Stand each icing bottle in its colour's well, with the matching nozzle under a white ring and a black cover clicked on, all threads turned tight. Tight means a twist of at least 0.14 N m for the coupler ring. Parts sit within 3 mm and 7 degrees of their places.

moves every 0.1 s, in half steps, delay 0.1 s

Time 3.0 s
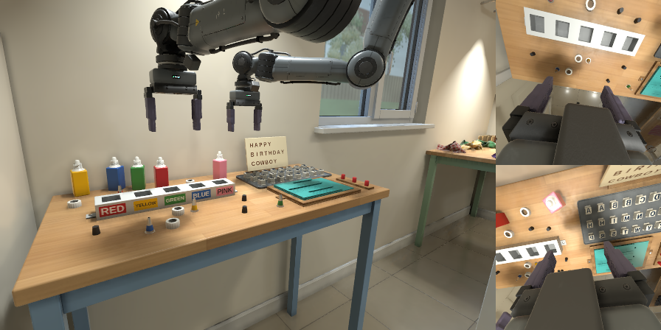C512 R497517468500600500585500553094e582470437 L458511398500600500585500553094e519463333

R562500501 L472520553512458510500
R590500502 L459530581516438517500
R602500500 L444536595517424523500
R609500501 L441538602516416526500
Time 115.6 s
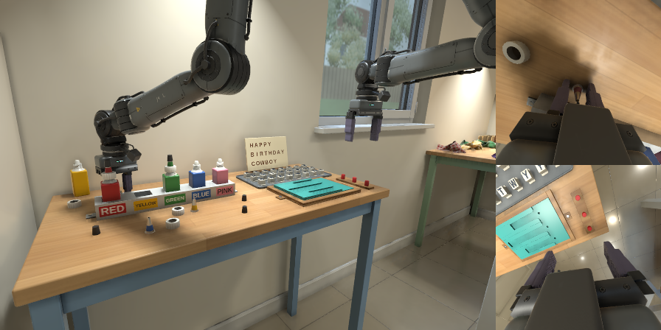C512 R597522461500600500595500532094e623465374 L410564418500600500568500574034e487478382

L500500500
L500500500500500500479
hold
hold
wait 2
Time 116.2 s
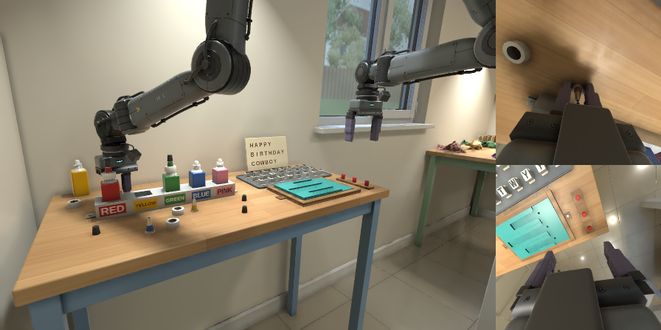C512 R597522461500600500595500532094e623465374 L410564418500600500568500574022e487478382

hold
L500496500
L500470500500500500496
L504440502500498500500
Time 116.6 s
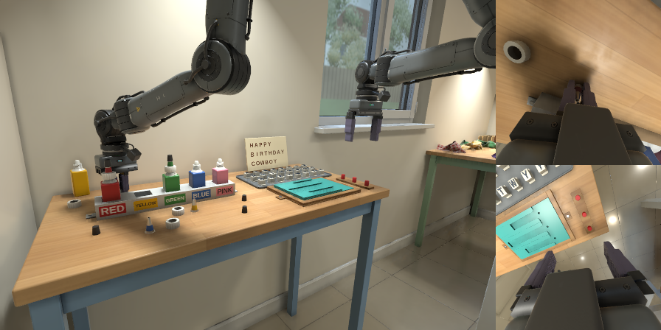C512 R597523461500600500595500532094e623465374 L410563418500600500568500574016e488478382

L517414507500494500500
L536402511499490499500
L564410518499490499500
L588428527501490499500
